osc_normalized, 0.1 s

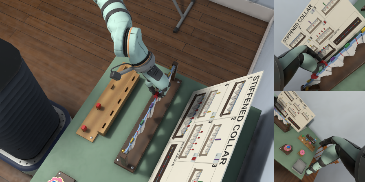R 468 -287 383, 0 0 -100, 100 0 0, 81, tips 13 -10 103, 18 89 104, 3 90 105. L 689 181 146, 2 0 -100, -100 -1 -2, 1, tips 13 -29 104, 13 -47 105, 5 -37 53. Camera 819 -183 904, -22 40 -89, 88 48 0

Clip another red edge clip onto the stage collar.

[0.000, 0.000, 0.000, 0.000, 0.000, 0.000, -1.00, 0.000, 0.000, 0.000, 0.000, 0.000, 0.000, 0.000, 0.000, 0.000, -0.001, 0.007, -0.008, -0.007, -0.007, -0.001, 0.99, 0.000, 0.000, 0.000, 0.000, 0.000, 0.000, 0.000, 0.000, 0.000]
